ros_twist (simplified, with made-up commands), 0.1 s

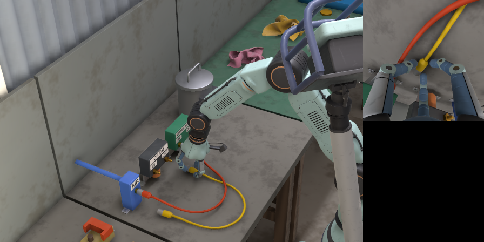R 510 41 25, 19 -5 -98, 3 100 -4, 32, tips 0 -23 146, 21 12 147, -21 12 147. Base. Camera -289 1318 1347, 44 -67 -60, -86 -51 -5

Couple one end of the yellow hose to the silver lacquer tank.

twist: {linear: {x: 0.000, y: 0.000, z: 0.000}, angular: {x: 0.00, y: 0.00, z: 0.00}}
gripper: {position: 0.023}
thumb: {thumb_x: 0.000, thumb_y: 0.012, thumb_z: 0.001}
index: {index_x: -0.014, index_y: -0.008, index_z: 0.000}
middle: {middle_x: 0.014, middle_y: -0.008, middle_z: 0.000}
cmd_vel: {linear: {x: 0.000, y: 0.000}, angular: {z: 0.00}}
